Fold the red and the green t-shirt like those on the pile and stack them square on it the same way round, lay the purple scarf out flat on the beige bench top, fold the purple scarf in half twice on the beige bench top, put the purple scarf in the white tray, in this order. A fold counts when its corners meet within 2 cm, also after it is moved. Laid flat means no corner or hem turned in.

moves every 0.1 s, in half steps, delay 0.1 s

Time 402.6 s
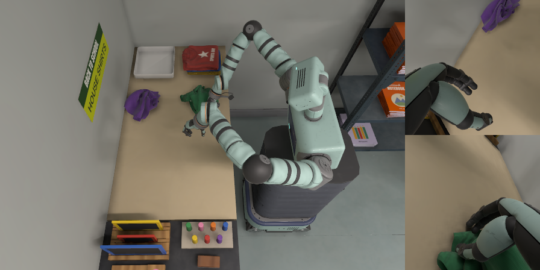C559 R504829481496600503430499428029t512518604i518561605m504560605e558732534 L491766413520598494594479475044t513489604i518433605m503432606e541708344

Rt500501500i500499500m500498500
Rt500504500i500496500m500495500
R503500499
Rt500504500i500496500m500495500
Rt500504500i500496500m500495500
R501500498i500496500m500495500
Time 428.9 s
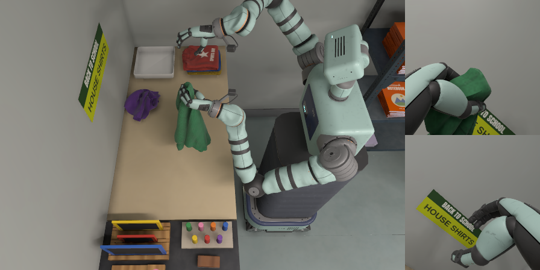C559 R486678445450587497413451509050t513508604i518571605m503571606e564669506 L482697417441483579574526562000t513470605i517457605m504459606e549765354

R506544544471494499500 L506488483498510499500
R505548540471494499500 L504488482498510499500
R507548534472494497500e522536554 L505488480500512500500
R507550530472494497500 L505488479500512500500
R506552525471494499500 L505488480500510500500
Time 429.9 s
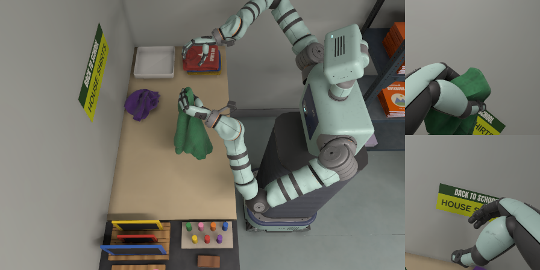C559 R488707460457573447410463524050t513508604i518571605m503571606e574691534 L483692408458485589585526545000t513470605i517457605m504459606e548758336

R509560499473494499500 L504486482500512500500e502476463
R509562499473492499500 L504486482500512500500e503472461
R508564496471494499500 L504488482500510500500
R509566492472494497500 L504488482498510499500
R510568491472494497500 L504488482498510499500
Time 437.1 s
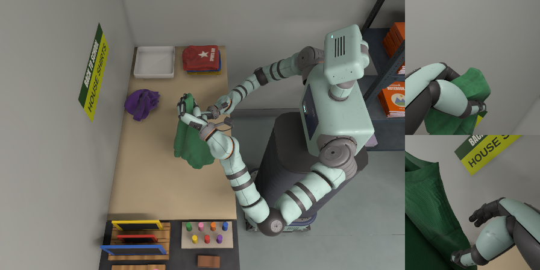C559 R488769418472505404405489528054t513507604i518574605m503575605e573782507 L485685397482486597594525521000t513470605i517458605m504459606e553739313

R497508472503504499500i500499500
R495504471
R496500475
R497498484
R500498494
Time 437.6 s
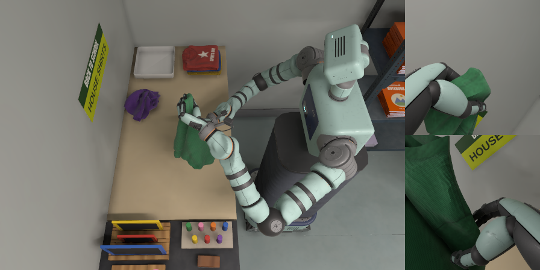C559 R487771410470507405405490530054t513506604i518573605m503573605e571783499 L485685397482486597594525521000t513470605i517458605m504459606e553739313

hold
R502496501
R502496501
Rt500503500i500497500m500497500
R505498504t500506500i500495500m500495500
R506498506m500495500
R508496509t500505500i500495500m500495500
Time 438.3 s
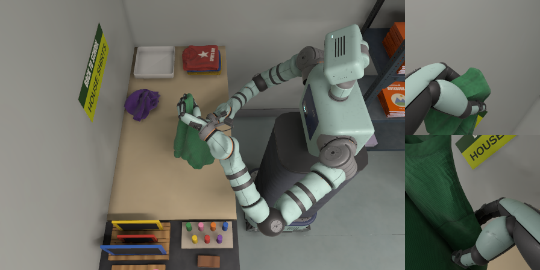C559 R487771410470507405405490530050t513508604i518570605m503571605e571784499 L485685397482486597594525521000t513470605i517458605m504459606e553739313

R506496508t500504500i500495500m500495500
R504496506t500504500i500495500m500495500
Rt500504500i500495500m500495500
Rt500504500i500495500m500495500
R502498501t500504500i500495500m500495500
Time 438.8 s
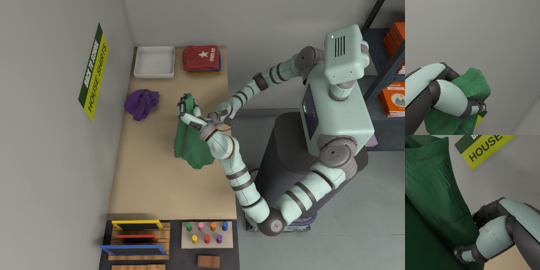C559 R488771412469507405405490530036t513515604i518563605m503563605e572784500 L485685397482486597594525521000t513470605i517458605m504459606e553739313

Rt500504500i500495500m500495500
Rt500504500i500495500m500495500
Rt500504500i500495500m500495500
Rt500504500i500495500m500495500
Rt500504500i500495500m500495500
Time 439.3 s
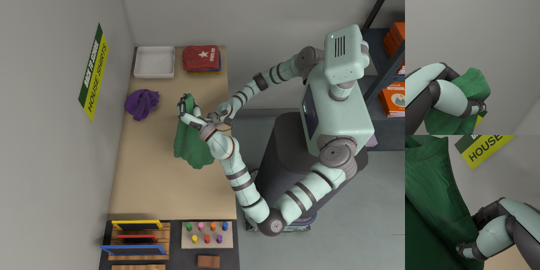C559 R487771412470507405405490530023t513520604i518556605m504556605e572784500 L485685397482486597594525521000t513470605i517458605m504459606e553739313

Rt500504500i500494500m500495500
Rt500504500i500494500m500495500
Rt500504500i500494500m500495500
Rt500504500i500494500m500495500
Rt500505500i500494500m500495500
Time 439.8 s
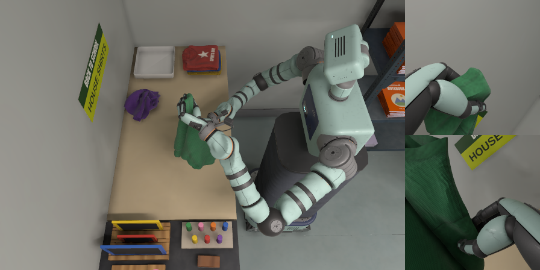C559 R487771412470507405405490530010t513525604i518548606m504549605e572784500 L485685397482486597594525521000t513470605i517458605m504459606e553739313

Rt499505500i500494499m500495500
Rt499505500i500494498m500494500
Rt500505500m500494500
Rt500506500i500496499
Rt501507498i500498499m500497498
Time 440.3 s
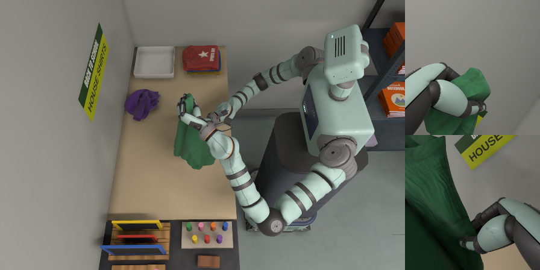C559 R487771412470507405405490530000t512529605i518542605m503542607e572784500 L485685397482486597594525521000t513470605i517458605m504459606e553739313

Rt501516494i499491496m501494496
Rt502524490i498485493m501491494
Rt502525489i497484493m501490495
hold
hold
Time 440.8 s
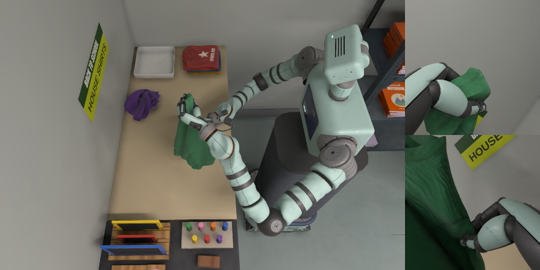C559 R487771412470507405405490530000t512531605i518541605m503540605e572784500 L485685397482486597594525521000t513470605i517458605m504459606e553739313

hold
Rt503525489m502492496
hold
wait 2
R501488515508498503500i497485493 L504498493
R500478530515496505500 L503502484
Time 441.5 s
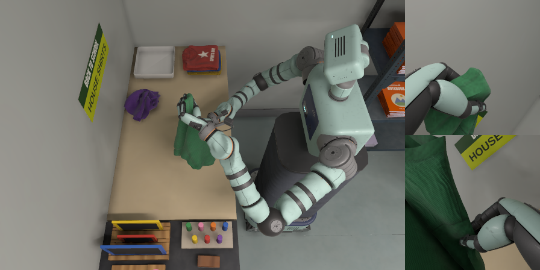C559 R487771412470507405405490530000t512531605i519540605m503539606e572784500 L485685397482486597594525521000t513470605i517458605m504459606e553739313

R501468540520494509500 L503504478
R499460546524494510500 L505506474
R498456548528494512500 L506508475
R497454546528494512500e471404566 L505510474
R498452544528494510500e474398559 L505512474
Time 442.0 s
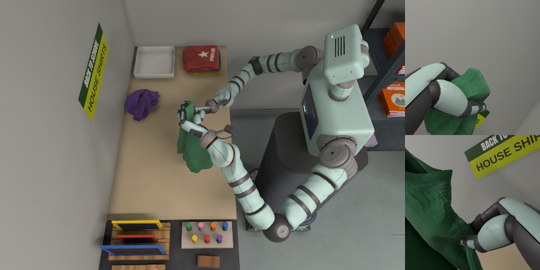C559 R487764423473524407405477522000t512531605i518540605m503539606e565768516 L486688391482486597594525521000t513470605i517458605m504459606e558738307

R497452539528494510500e481398549 L505514474
R498448537528492510500 L506514477496498499500
R496444537527492509500 L506514477494498498500
R496442537526494511500 L506518475495498496500
R496438537528494512500 L506518475493496496500
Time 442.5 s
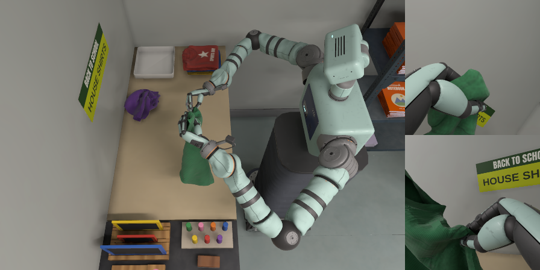C559 R485750435475547415408462507000t512531605i518540605m503539606e561734531 L486693383481488597594525522000t513470605i517458605m504459606e565736300

R495436534528494510500 L506522477491496495500
R495434532527494509500 L505524479493496496500
R494432530527492509500 L506524481494496494500
R494434525528494510500 L508524484494496494500
R497434516528494512500 L506524487493496496500
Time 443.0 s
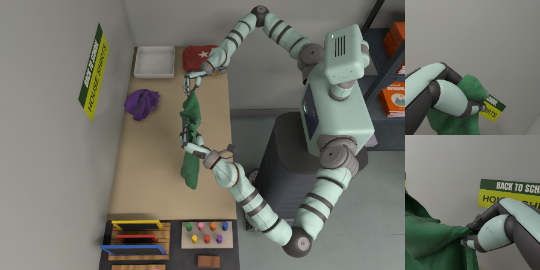C559 R483735443474563427411454492000t512531605i518540605m503539606e563709533 L487700377477495597595521524000t513470605i517458605m504459606e571734296

R497436508526494511500 L506526494493496496500
R497440501527494509500 L507526498493498496500
R498442495528494510500 L506528500491498495500
R497442490530494510500 L506528502491496495500
R497442490530494512500 L506528502493496496500
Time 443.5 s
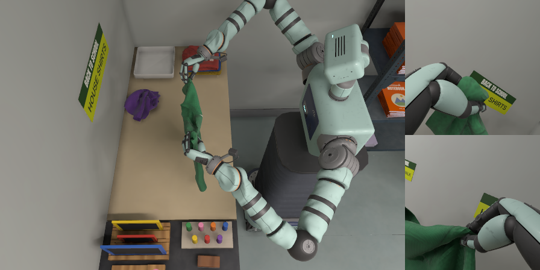C559 R481719446471577443417450475000t512531605i518540605m503539606e568681523 L488708376474503596595519525000t513470605i517458605m504459606e574735294

R498444487528494512500 L505530504494496494500
R499446483528496510500 L506530506494496494500
R501446479530496510500e523438413 L506532508491496495500
R500450477528494512500e517460432 L506532508491496495500
R501462479520496509500e508476452 L505524510
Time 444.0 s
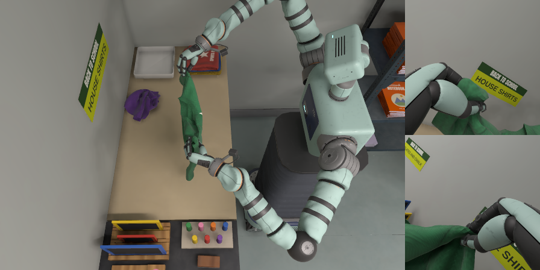C559 R480705442465586463425451456000t512532605i518540605m503539606e575658501 L488718376470511595595515528000t513470605i517458605m504459606e575740294

R501472485515498505500e504486470 L503514510496498499500
R500484494509500503500 L504506508
R502494501
hold
hold
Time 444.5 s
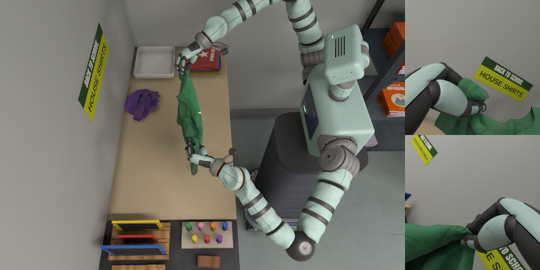C559 R479699439462589474428454449000t511532605i518540605m503539606e577654494 L489722378469514594594514529000t513470605i517458605m504459606e575743295

hold
hold
hold
L501496503
hold
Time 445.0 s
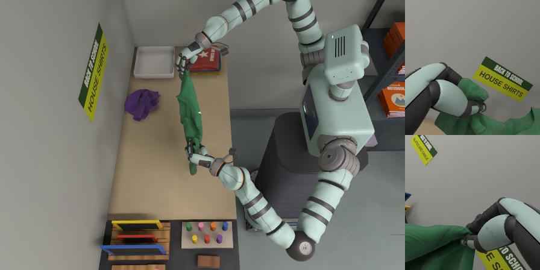C559 R479699439462589474428453449000t511532605i518540605m503539606e577654494 L489722378469514594594515529000t513470605i517458605m504459606e575742295

hold
hold
hold
hold
hold
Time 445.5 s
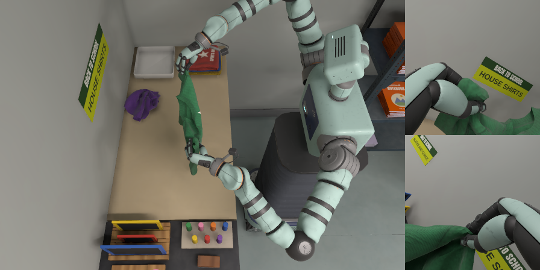C559 R479699439462589474428453449000t511532605i518540605m503539606e577654494 L488722378469514594594515529000t513470605i517458605m504459606e574742295

hold
hold
hold
hold
hold
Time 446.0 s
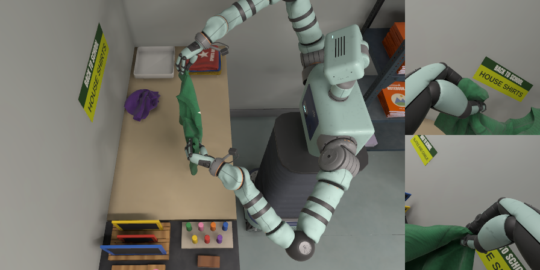C559 R479699439462589474428453449000t511532605i518540605m503539606e577654494 L488722378469514594594515529000t513470605i517458605m504459606e574742295

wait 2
Li499516493
Lt501485494i500507497m500500498
Lt500507500i501485502m499480502
Lt499524500i500469501m500465501
Lt500529500i500467500m500470500
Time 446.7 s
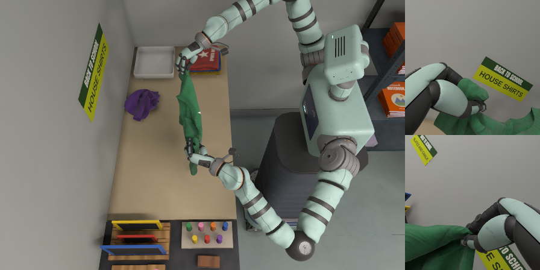C559 R479699439462589474428453449000t511532605i518540605m503539606e577654494 L488722378469514594594515529001t513469604i517456606m504455606e574742295

Li500478498m500484498
Lt500511499m500493498
hold
hold
hold
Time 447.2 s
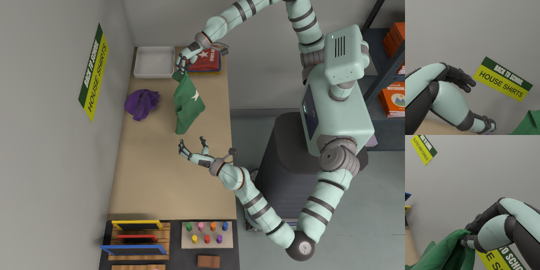C559 R479699439462589474428453449000t511532605i518540605m503539606e577654494 L488722378469514594595515529059t513497605i518425605m503425606e574742295

hold
hold
hold
hold
hold
